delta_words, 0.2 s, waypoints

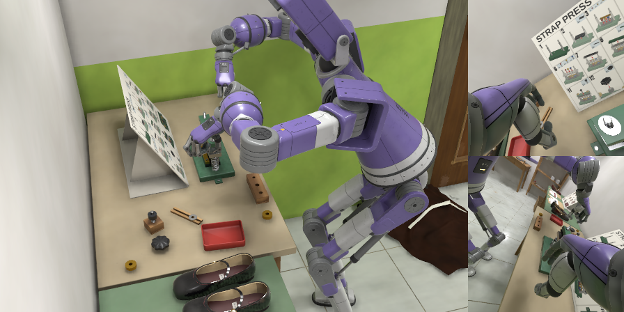R -51 1012 1712, 0 100 0, -2 0 -100, 49, tips 15 15 124, 24 79 126, 7 79 126, -10 40 66. L -126 1001 1365, -4 100 -1, 93 4 36, 23, tips 17 -21 107, 17 -73 108, 6 -43 74, -10 -40 66. Base. Camera 1155, -2 59 80, 100 3 0

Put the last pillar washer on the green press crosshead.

R down 1 tipaway 0t500500500i500501500m500501500r500500499 L left 11 down 23 near 46 ccw 3 close 1t499500500i500500500m500500500r500500499 B500500500
